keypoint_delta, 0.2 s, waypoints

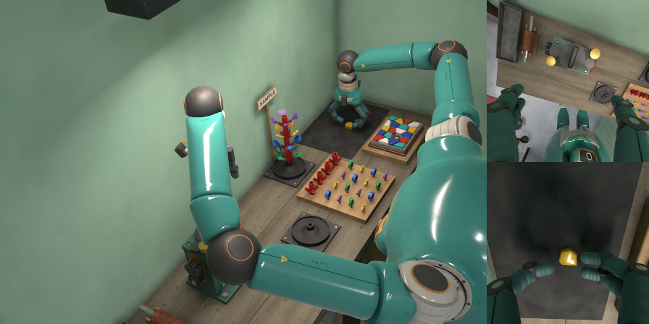R 218 1065 1451, 0 100 0, 87 0 -49, 33, tips 0 -26 130, 12 24 131, -12 24 131. L -143 772 842, 0 100 0, 34 0 94, 126, tips 0 75 145, 12 -74 147, -12 -74 147. Base. Camera 1080, -8 63 77, 99 13 0

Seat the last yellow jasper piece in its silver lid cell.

R500507500509500495492500504t500506500i500495500m500495500 L500500500 B500500500
